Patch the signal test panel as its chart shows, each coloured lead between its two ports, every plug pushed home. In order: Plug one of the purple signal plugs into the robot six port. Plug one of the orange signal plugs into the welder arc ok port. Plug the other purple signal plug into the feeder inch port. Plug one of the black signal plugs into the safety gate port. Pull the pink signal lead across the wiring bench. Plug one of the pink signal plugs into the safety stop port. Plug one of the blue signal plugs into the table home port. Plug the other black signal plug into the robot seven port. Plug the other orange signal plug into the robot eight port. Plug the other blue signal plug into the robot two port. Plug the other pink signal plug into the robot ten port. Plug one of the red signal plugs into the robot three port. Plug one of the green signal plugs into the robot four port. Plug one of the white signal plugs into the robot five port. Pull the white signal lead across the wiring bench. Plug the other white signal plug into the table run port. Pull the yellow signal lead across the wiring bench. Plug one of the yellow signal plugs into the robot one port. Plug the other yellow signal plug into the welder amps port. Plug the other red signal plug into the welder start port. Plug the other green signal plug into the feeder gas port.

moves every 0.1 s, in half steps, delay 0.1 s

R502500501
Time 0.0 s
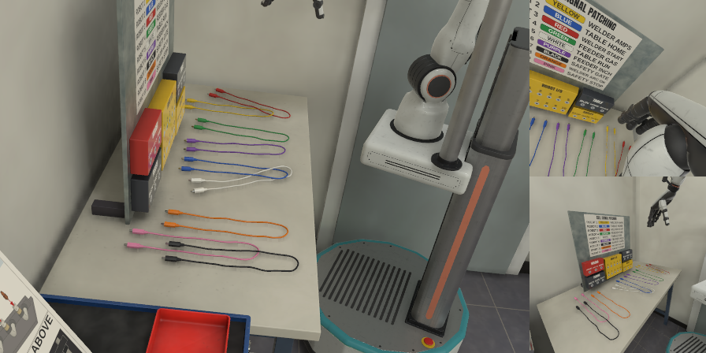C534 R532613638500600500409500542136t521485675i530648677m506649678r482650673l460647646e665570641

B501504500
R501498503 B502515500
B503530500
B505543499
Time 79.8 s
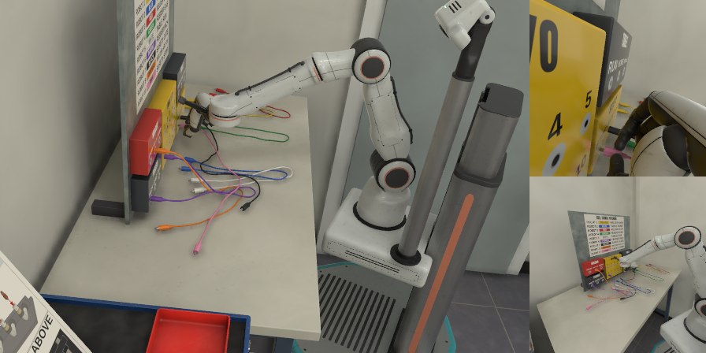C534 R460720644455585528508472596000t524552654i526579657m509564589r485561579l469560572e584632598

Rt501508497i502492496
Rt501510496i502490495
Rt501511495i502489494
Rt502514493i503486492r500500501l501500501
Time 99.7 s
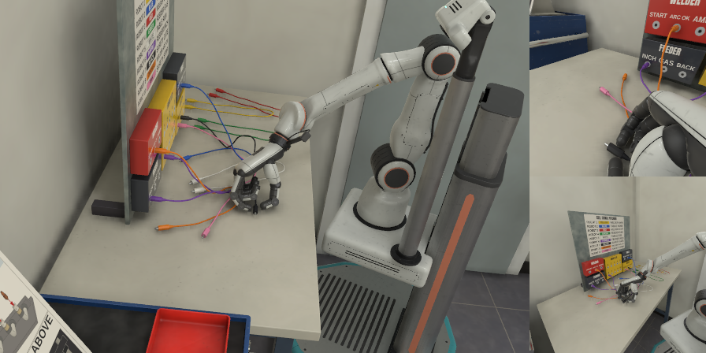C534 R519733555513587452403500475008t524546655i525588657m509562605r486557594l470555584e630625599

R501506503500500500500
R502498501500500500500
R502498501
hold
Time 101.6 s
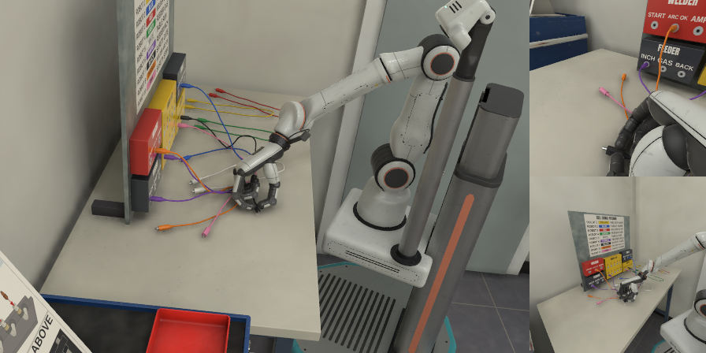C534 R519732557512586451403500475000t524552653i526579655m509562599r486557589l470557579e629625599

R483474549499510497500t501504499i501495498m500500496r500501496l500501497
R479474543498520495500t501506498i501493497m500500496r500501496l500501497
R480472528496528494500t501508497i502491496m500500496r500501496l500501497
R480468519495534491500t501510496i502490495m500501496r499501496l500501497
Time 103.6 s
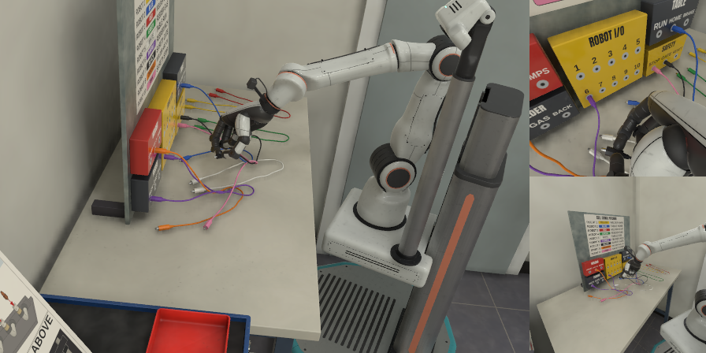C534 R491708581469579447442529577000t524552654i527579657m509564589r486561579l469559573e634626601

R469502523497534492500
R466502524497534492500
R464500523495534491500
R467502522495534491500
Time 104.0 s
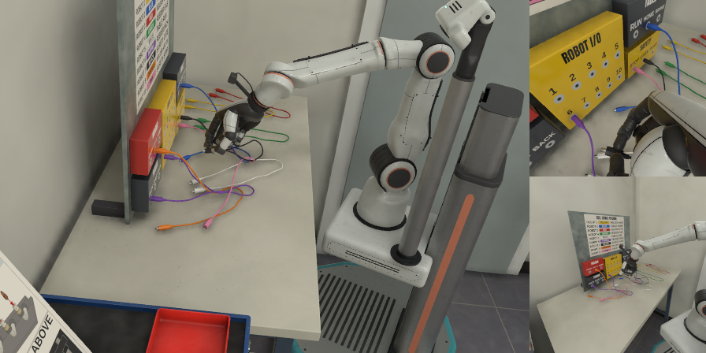C534 R483708586461580454466534588000t524552654i527579657m509564589r486561579l469559573e625625600

R467502522497536492500
R467500522496534494500
R464502523495534493500
R461514521495530493500
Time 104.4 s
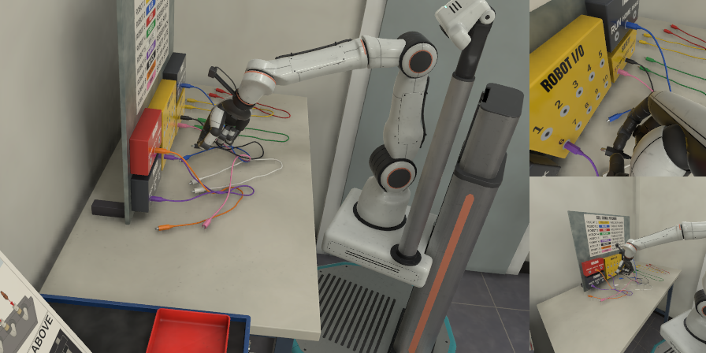C534 R475708592454581462492539592000t524552654i527579657m509564589r486561579l469559573e613625598

R458526517498524495500
R464532514499516497500
R472532507
R488520503
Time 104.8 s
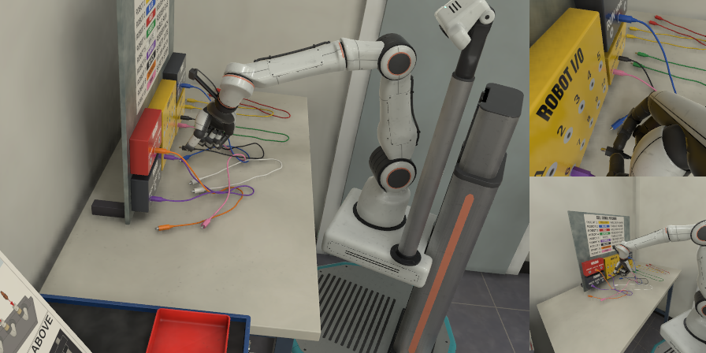C534 R466714595452582468509540591000t524552654i527579657m509564589r486561579l469559573e599627597

hold
hold
Rt503511495i501490494m500500499l500500499
Rt502506498i499494497l500501499
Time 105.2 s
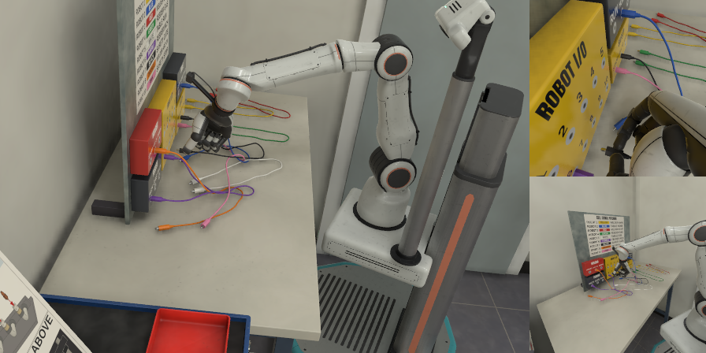C534 R465716596452582468508540591000t524552654i527579657m509564589r486561579l469559573e597628596

R500498500i500494497
R494496499
R485496499499500497500t502507497
R480496499
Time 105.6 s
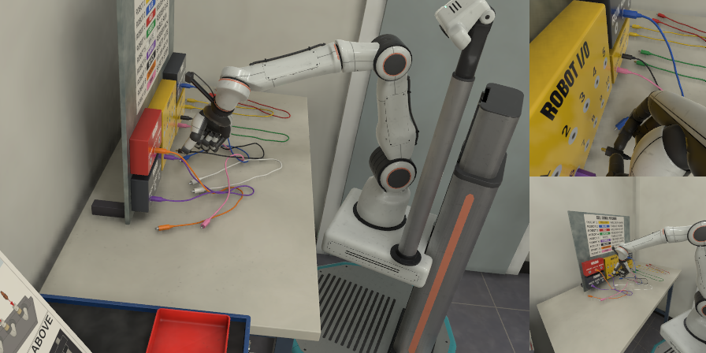C534 R463715595452582468508540591000t525551654i526579657m509564588r486561579l469560572e596628596

R479498501t502508497i501493496m500500501
R481498502t502507497
R486498502i501494497
R488498501
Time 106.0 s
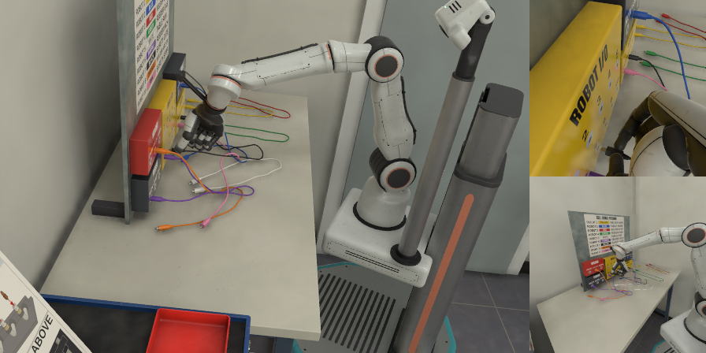C534 R459715595453582468509541591000t525551654i526579657m509564589r486561579l469560572e591629596

R490496502
Ri501493496
Rt502509496i502492495
Rt502510496i502490495
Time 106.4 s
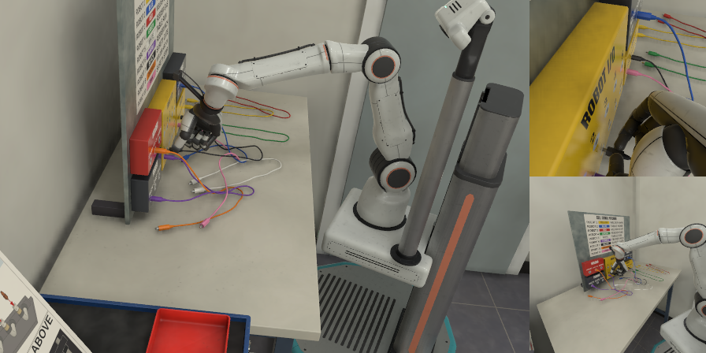C534 R457715595453582468509541591000t525551654i526579657m509564589r486561579l469560572e589630596

Rt502512495i502489494
Rt502515493i502486492l501499501
Rt504522489i504480488
R499498502t504523488i505479487
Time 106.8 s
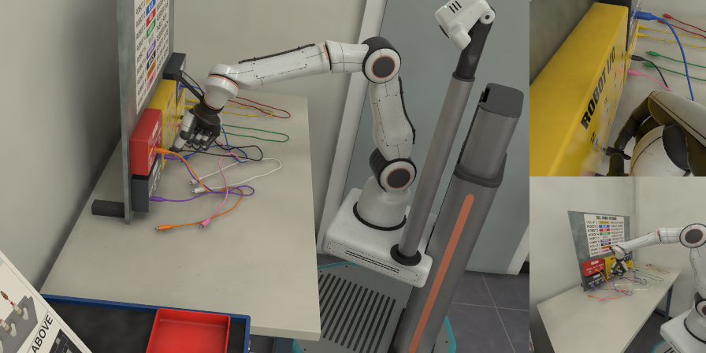C534 R457715595453582468509541591000t525552654i526579656m509564589r486561579l469559572e589630596

Ri505478487
R497496501
R494496499
R492496498
R491496500
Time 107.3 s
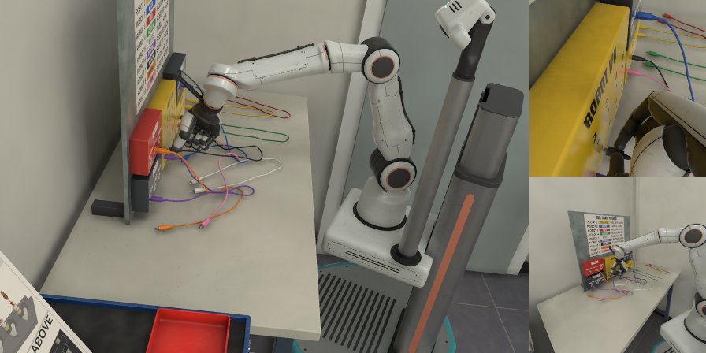C534 R457715595453582468509541591000t524552654i526579657m509564589r486561579l469559572e589630596

R489496499
R487496500
R485496499
R483496498
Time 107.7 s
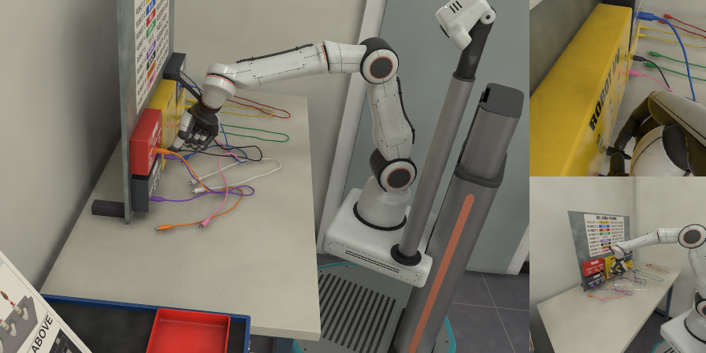C534 R455715595453582468509541591000t524552654i526579657m509564589r486561579l469559572e588631596

R485496499
hold
hold
R490494497t504518491i504481489
R495496497t501507497i501492496
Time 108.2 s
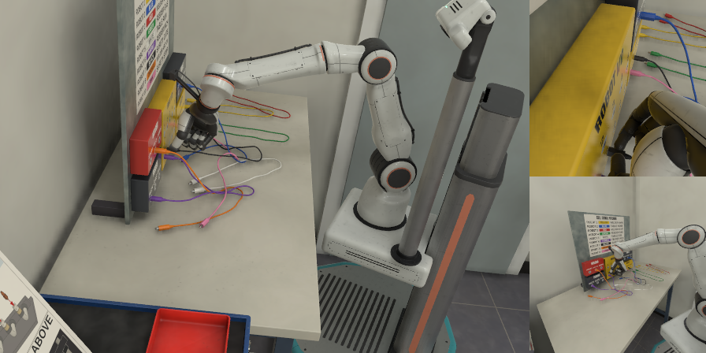C534 R455715595453582468510541591000t523553654i526579657m509564589r486561579l469559572e587631596

R497496496t500499500i500500501
R501496498i500501500
Rt500497500i500501500
R504496497t500497500i500501499
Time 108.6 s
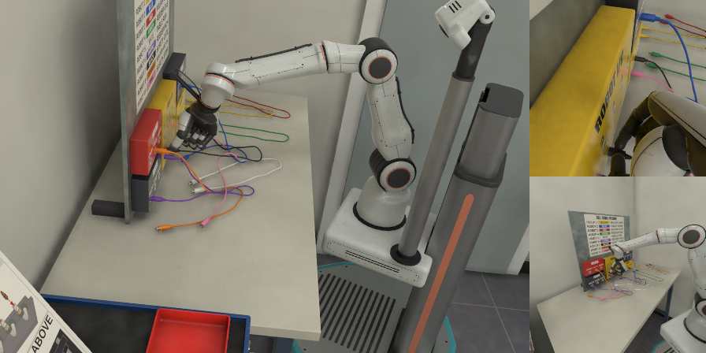C534 R455715595452582468509541591000t522552654i525582658m509564589r486561579l469559572e587631596

R520488501t500495500i499505499m500499502r500499501l500499501
R538476505t501491500i499511498m500499508r500496504l501498505
R548452501504500502500t502493501m500499508r500496506l500498504
R546430493506502501500i500504500m500500509r500498508l501498508
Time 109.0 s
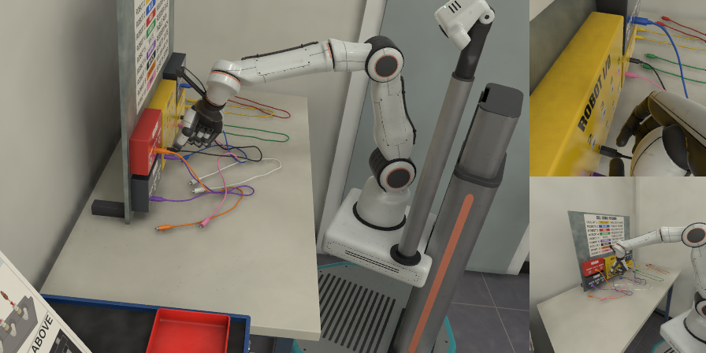C534 R460711596452582468509540591011t523544654i525591656m509563595r486558583l469557576e591629596

R528412478509504500500m500499508
R511404463513504500500r500500503l501499505
R503414439515504501500m500500503r500500503
R503432417515504501500r500500503l501500502
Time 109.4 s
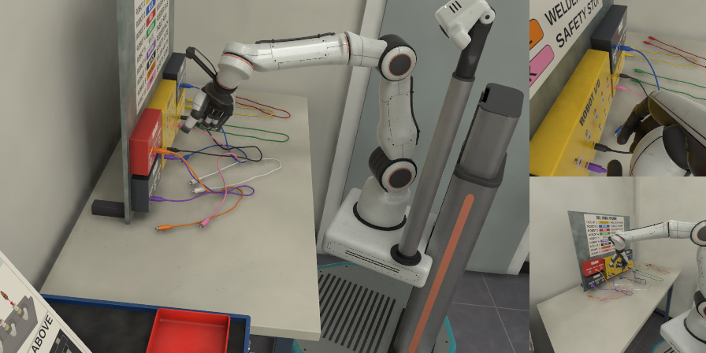C534 R465692590450584476511533594014t524542655i525592657m509562604r486557590l469555583e598627595

R503454399513504502500m500500501r500500503
R504472393511504501500r500500502
R505486389511502501500
R505494389510502503500r500500501
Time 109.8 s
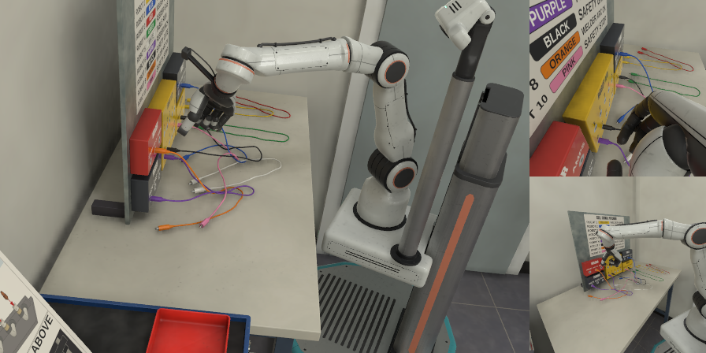C534 R465683568450585487514523596014t524542655i525592657m509562605r486557593l470555584e592630588

R504504391510502503500
R504514391510502503500
R504528393510502503500
R505542398512504503500
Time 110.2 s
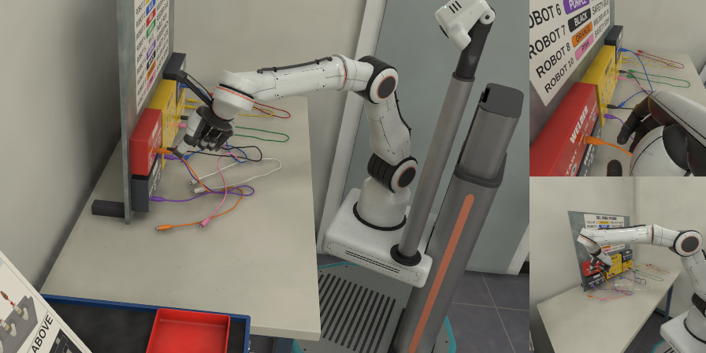C534 R466685545448585495516515598014t524542655i525592657m509562605r486557594l470556584e584636575

R504564415512504503500
R504584433513502502500
R500596453513502502500
R501602467510502503500
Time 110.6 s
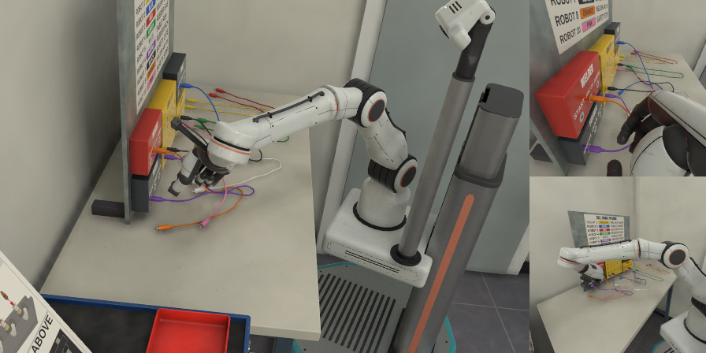C534 R466700528447585505519506598014t524542655i525592657m509562605r486557594l470556584e576646561

R494598479508502502500
R490586488505502503500
R487566496502500501500
R488546501
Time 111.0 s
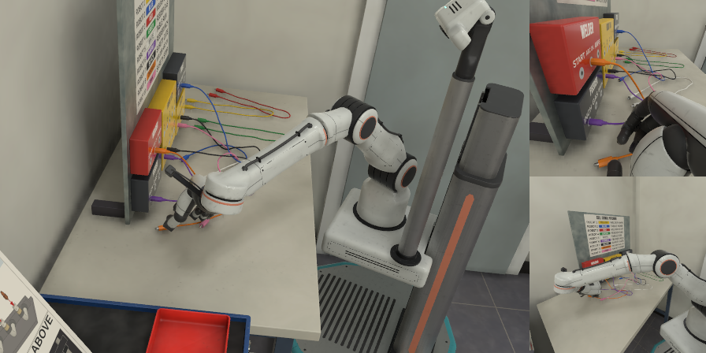C534 R464721524446583512521500598014t524542655i525592657m509562605r486557594l470556584e571655554

R494520504
R499504502
hold
hold
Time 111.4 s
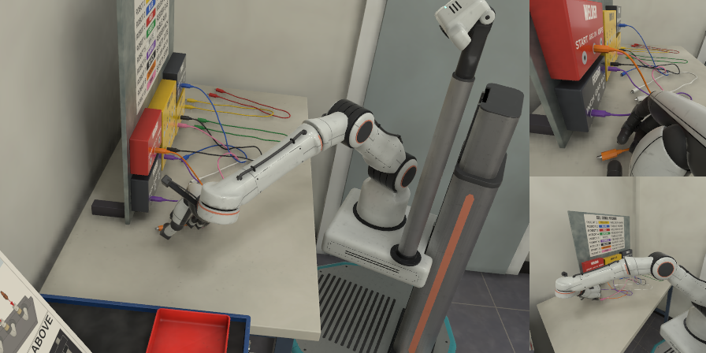C534 R463725524446583511521500598014t524542655i525592657m509562605r486557594l470556584e570657553

hold
R500502504
R497504505
R495504506
R495504506500498500500
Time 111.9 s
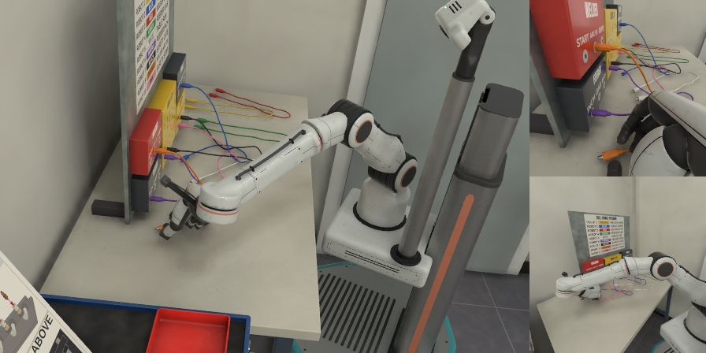C534 R462726525446584511520500598014t524542655i525592657m509562605r486557594l470556584e569657553

R495506506
R495506506
R497506505
R497506505
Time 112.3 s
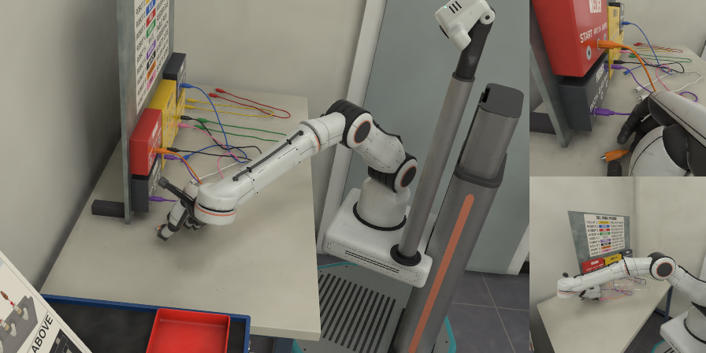C534 R460728526446584511520500598014t524542655i525592657m509562605r486557594l470556584e569657553

R497506505
R496506505
R496506503498498499500
R497506501i499499500
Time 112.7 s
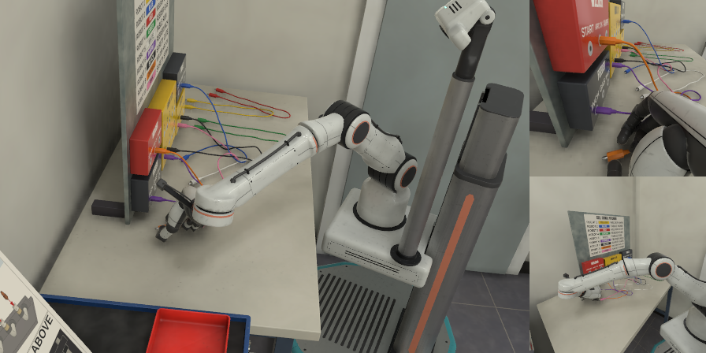C534 R459730527446584511520500598014t524542655i525592657m509562605r486557594l470556584e568658553

R499506502500500500500
R500508500
R500506500
R502504501
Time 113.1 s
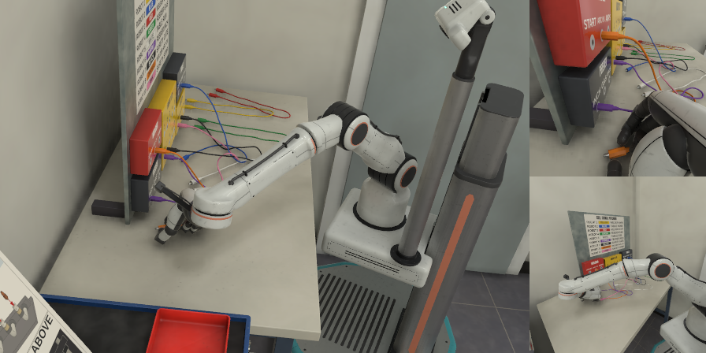C534 R459732527447584511519500598014t524542655i524592657m509562605r486557594l470556584e567659553

R502504501
R502504501
R502506501
R502498501i500499500
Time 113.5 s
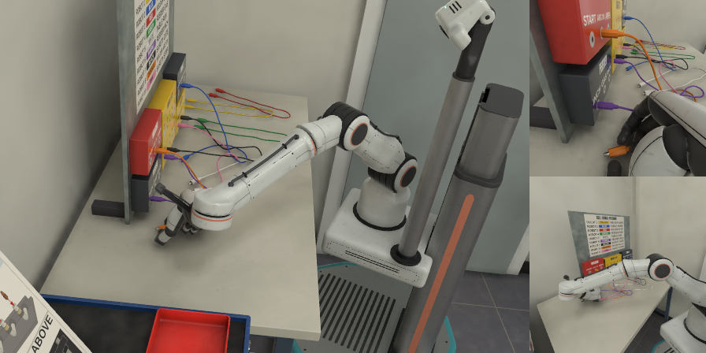C534 R459732527446584510519500598013t524542655i524592657m509562605r486557594l470556584e567659553

Ri500499500
hold
hold
hold
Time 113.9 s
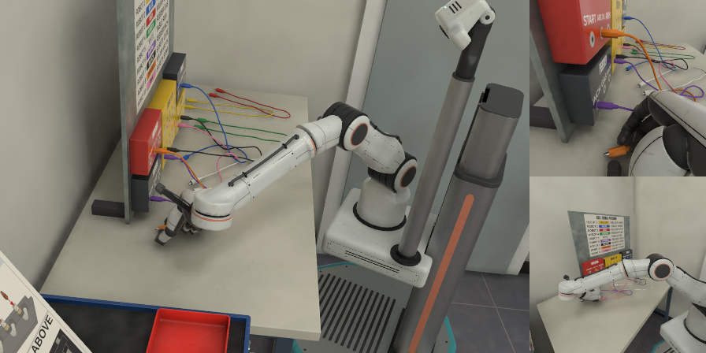C534 R459732527447584510519500598013t524542655i524591657m509562605r486557594l470556584e567659553

hold
Rt500505500i501495500
R502500501
R504502502i501495500
Rt499502500i500495500
